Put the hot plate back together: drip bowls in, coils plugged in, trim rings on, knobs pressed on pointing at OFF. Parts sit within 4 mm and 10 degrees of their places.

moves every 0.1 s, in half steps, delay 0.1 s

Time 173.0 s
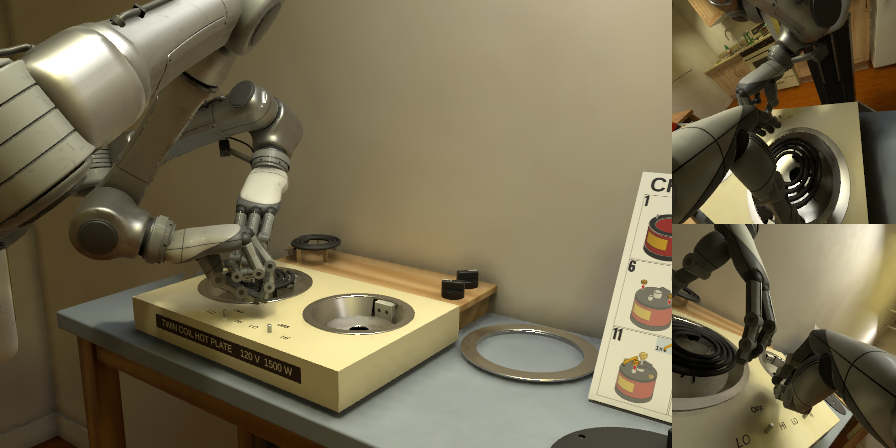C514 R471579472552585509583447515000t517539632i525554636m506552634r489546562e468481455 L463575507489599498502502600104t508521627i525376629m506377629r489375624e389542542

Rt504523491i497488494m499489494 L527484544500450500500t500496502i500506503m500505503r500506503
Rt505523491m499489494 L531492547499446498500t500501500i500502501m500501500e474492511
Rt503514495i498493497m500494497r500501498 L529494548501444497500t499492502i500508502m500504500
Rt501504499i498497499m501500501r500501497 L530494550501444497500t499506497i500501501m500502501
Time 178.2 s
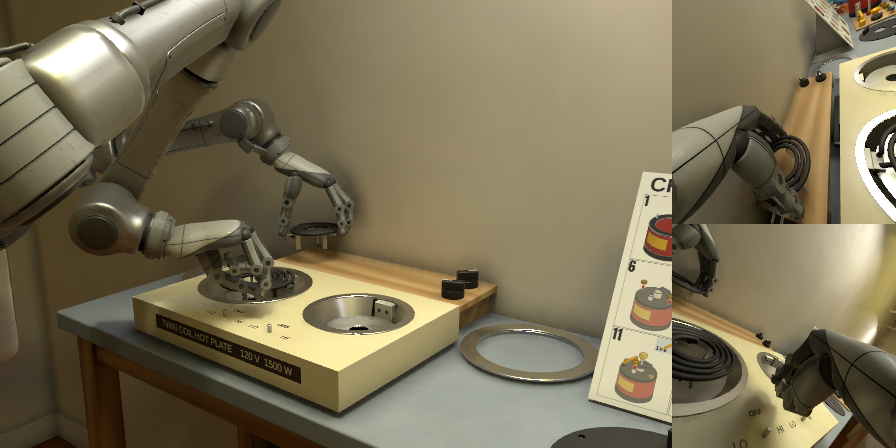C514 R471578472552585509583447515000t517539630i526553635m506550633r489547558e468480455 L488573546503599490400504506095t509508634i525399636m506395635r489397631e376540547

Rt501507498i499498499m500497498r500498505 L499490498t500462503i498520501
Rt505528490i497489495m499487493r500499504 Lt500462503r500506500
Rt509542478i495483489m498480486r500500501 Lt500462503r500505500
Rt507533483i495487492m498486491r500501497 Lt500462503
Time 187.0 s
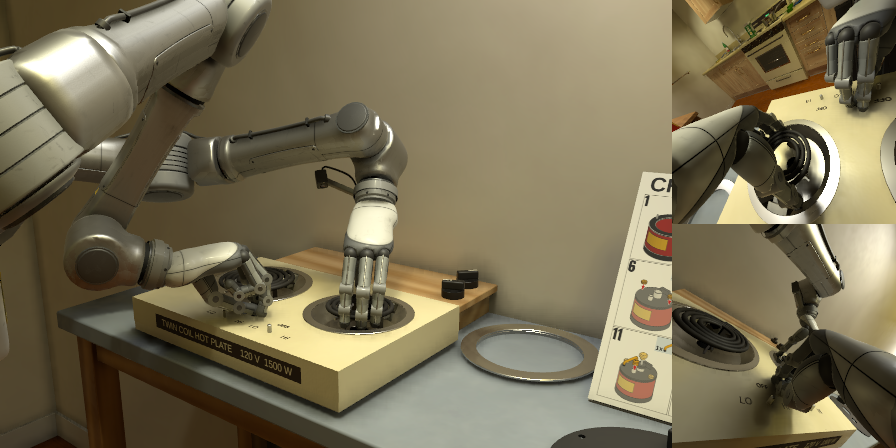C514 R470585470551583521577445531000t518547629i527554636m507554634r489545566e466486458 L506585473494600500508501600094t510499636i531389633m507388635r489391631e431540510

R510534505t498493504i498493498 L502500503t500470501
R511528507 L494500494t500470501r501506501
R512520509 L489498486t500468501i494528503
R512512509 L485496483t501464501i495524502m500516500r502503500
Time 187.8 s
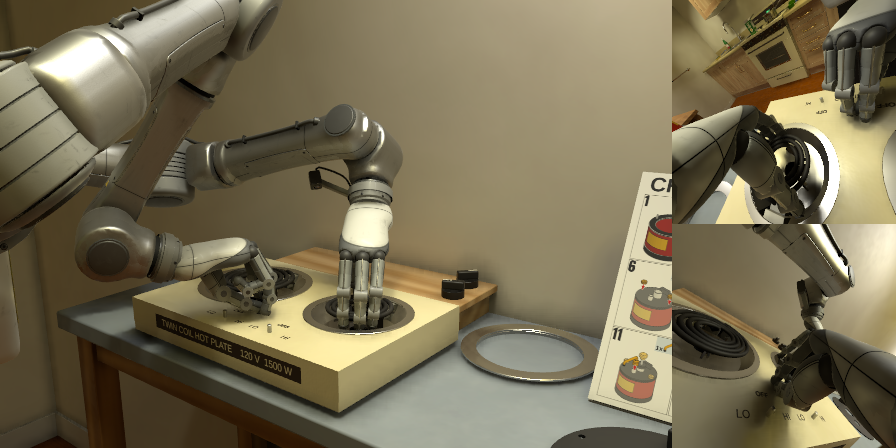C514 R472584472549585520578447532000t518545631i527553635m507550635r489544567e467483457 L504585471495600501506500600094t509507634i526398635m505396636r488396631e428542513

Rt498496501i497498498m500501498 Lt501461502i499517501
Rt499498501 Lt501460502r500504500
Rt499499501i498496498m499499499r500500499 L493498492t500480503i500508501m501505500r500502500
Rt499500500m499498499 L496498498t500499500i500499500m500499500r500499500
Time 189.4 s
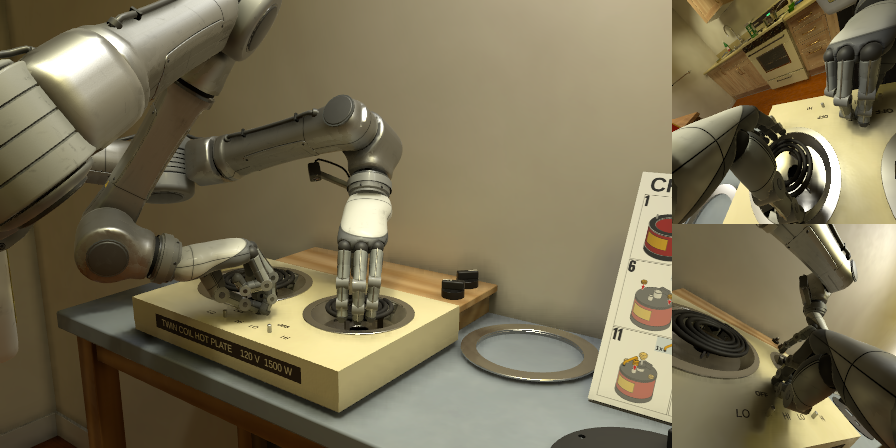C514 R472584472549585520578447532000t518544630i526553635m506551634r489546562e467483457 L504582471495600500507500600104t509512631i526388635m505388636r488388631e428540513

Rt501507496i498494497m500494496r500499502 Lt500500501m501499499
R499498498t503513494i498491495m499490494 L499496498t500499501
R499490498t503514493i498492495 L499488498i500496499
R499482498t502511495i499496498m499495497r500500501 L497478499t500498501
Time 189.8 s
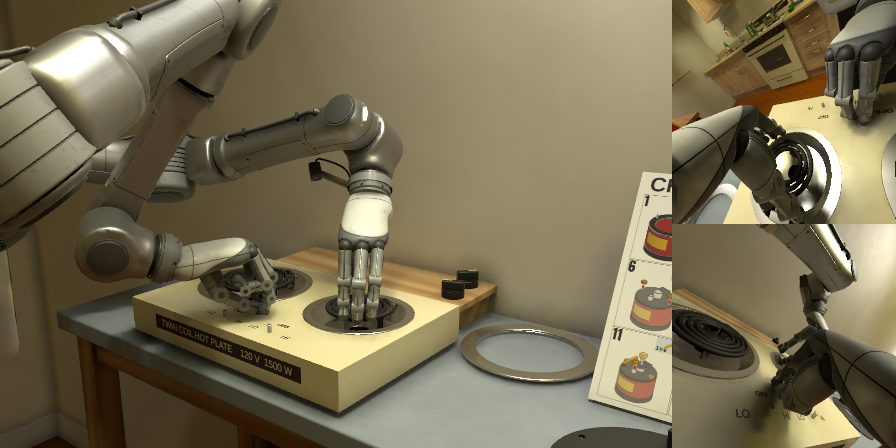C514 R472583472549585520578447532000t518544629i526551635m506548632r489545564e467482456 L504581471495600500507501600104t509511632i525391636m506387635r488387631e428540513

R498476497t500501499i500506500m500505500r500499503 L496472498e504480502
R496476498t498488504i501518504m501516504r500499506 L498470497
R497480499t497483505i502519503m501519504r500499506 L499470498
R500486500t497485504i501512501 L499478498
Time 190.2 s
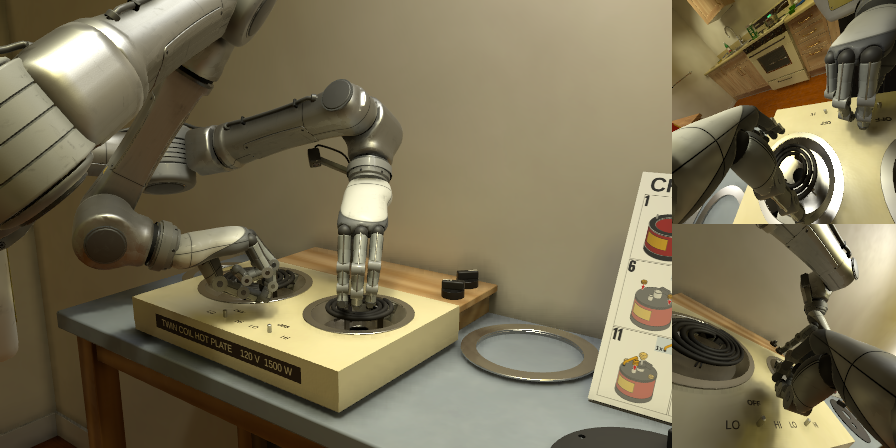C514 R471579472549585520578447532010t517537631i528566638m506561634r489544570e467478454 L504575471495600500507500600104t509511633i525388635m506387635r488387631e429536514

Rt499494502i499503499
Ri498499499
Rt500502501
Ri499499499
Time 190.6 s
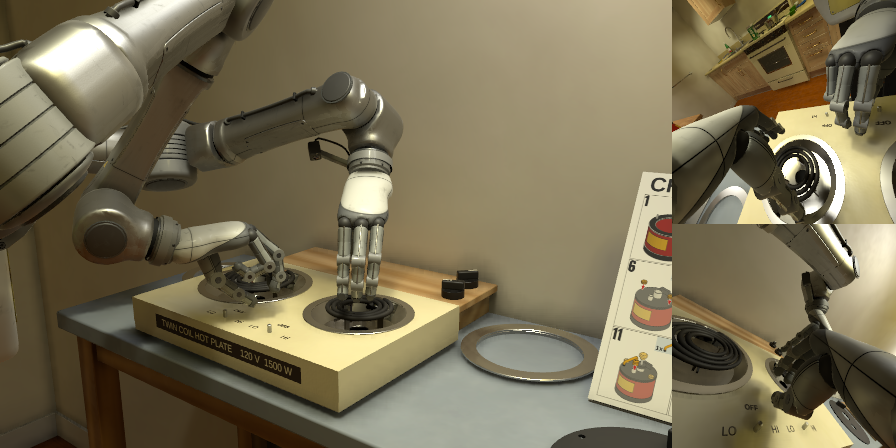C514 R472578472549585520578447532021t515531633i527569637m506567635r489544571e467477454 L504574471494600500507500600104t509511633i525388635m506387635r488387631e429535514

Ri500499499 Li499499500m500501500
Rt500501500i500499499 Li497500500m499517499r500508501
Rt500501500 Li494500500m499549484r499540495
Li493500500m500558462r500562471
Rt500501500i499499500 Li494500500m501544451r501558447
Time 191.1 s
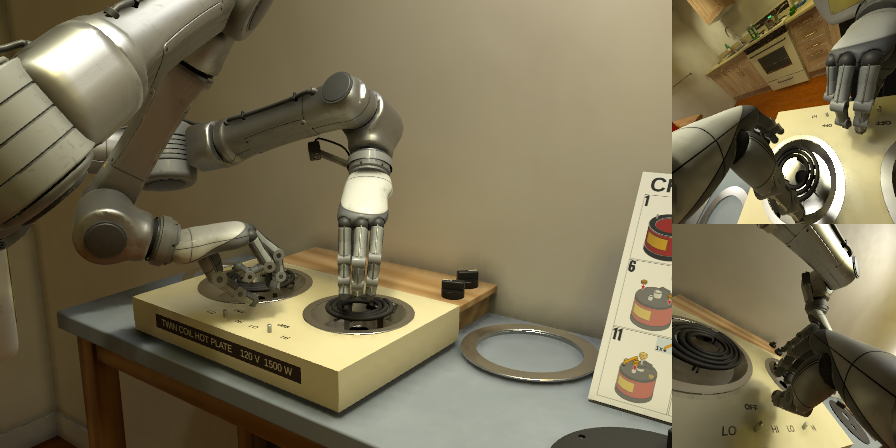C514 R472578472549585520578447532018t516533634i526568635m506567635r489544571e467477454 L504574471494600500507501600089t509510633i521388635m505422627r487413631e429535514

Rt500501501 Lm502519462r505530451
Lr502507469
Lm500501494r499501490
Rt500501500 Lr500499495
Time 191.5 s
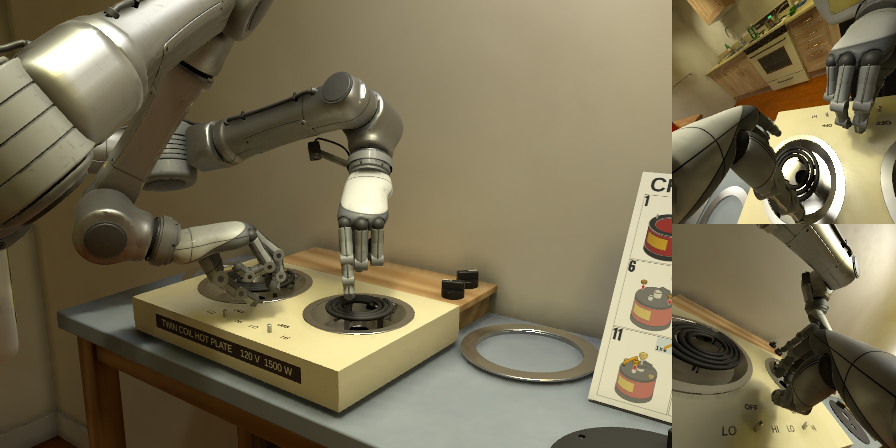C514 R472578472549585520578447532017t516534634i525567635m506567635r489544571e467477454 L504574471494600500507501600074t509510633i516388634m507453582r489457577e429535514

hold
Ri500501501
Rt499494501i500509502m500494496 Lr500500499
Rt496479502i497525503m499482480
Rt494465500i496536500m499479461
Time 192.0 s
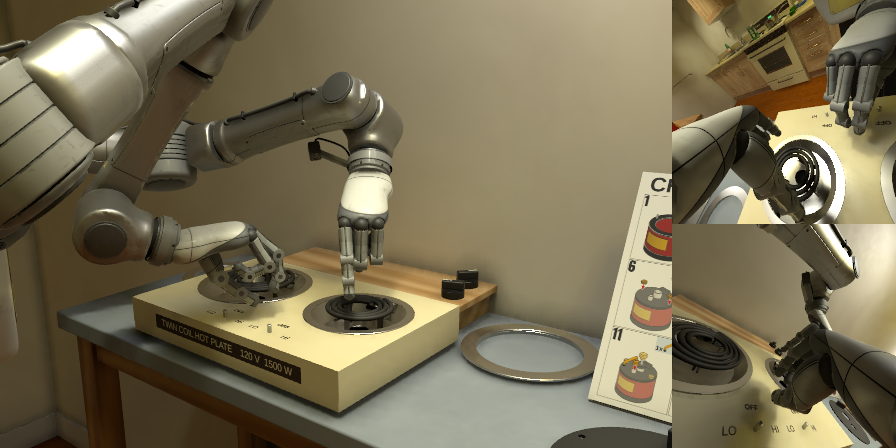C514 R472578472549585520578447532024t515528636i525577638m506559629r489544571e467477454 L504574471494600500507501600074t509510633i516388634m506453581r489457572e429535514

Rt494463498i493535497m500487456
Rt496474497i493521496m501498467
Rt497479496m501501484
Rt497479495i498502499m501501494
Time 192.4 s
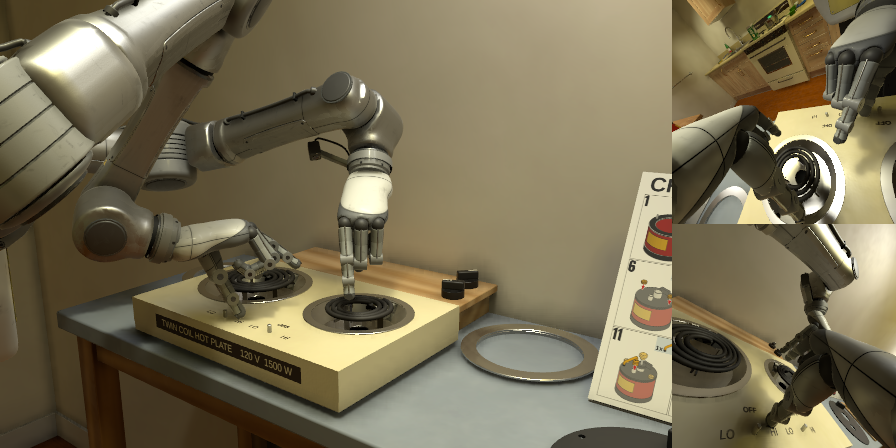C514 R472577472549585520578447532058t511505637i518611635m506546584r489544571e467476454 L504574471495600500507500600074t509510633i516388634m506453581r489457571e429535514

Rt497478494
Rt497476493
Rt498484496i499500500 L497496499t501496501i500506502
R496498498t499494498i499497500 L494480506500494500500t501493501i500510502
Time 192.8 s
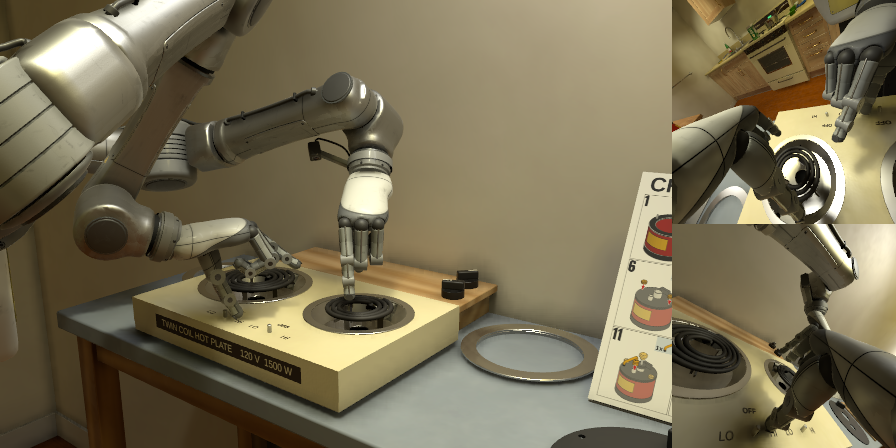C514 R472577472549585520579447532061t510501636i517609635m507547581r489544571e468476453 L504574471494600500507501600074t509510633i516388634m506453581r489457571e429535514

R495484503498498501500t500499498i500494500 L490462518500486500500t502490501i500512501
R491468520493492504500t501506499i500491500 L478456544500468500500t502490500i500511500
R484454535489488509500t501510500i500490500 L464460568501450502500t502490500i500509498
R479458550484484512500t502510497i500490497 L455472581501440502500t502490497i500509495
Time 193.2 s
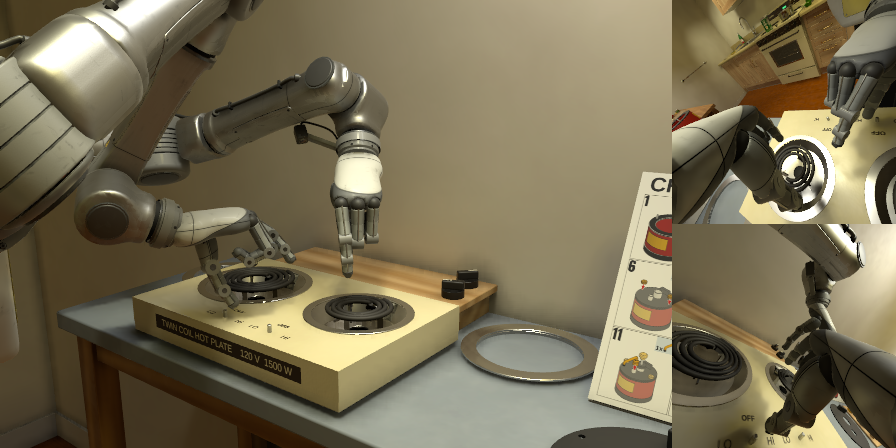C514 R470571476545588518579452538054t511503634i516599636m507547581r489544571e469468448 L500566480494600499485500599052t511497634i516404635m506453581r489457571e420534524

R475470559482480516500t502510494i500489494 L457484583499438503500t502490494i500510492e408504572
R476480561483478518500t502510490i500490490 L458494581498440501500t502490491i500510490e406506564
R478488560483478518500t502510491i500490491 L460498580498440501500t502490491i500510493
R478494560483476518500t502510494i501491494 L459500579499440503500t502490494i501509496
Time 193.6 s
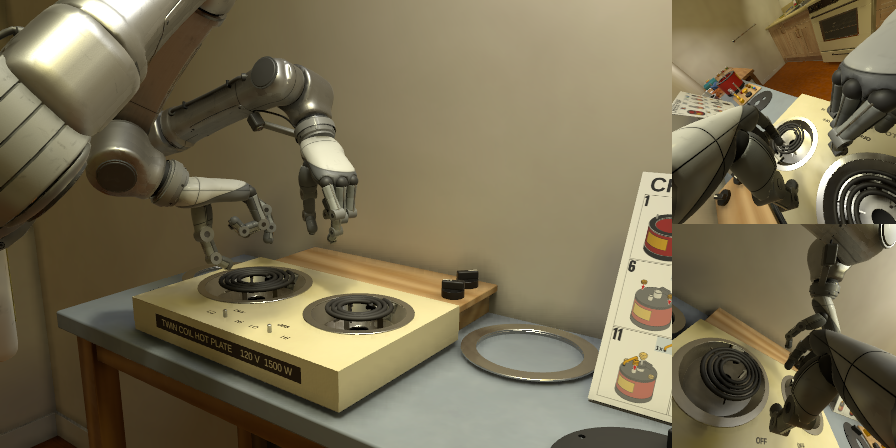C514 R465567489532594511577468556033t514517625i516584626m507547581r489544571e474461441 L491564497494600496443500582032t514483625i516418625m506453581r489457571e400535539

R476498561484476517500t502509497i501490497 L460502580499440503500t502491497i501503499
R476502561487474517500i500497499 L458506581501440502500i500503500
R476504561489474516500i500497500 L457508580501440502500t501496500i500504500
R478508560489472516500t500503500i500498500 L459510579499440503500t499502502i500503499
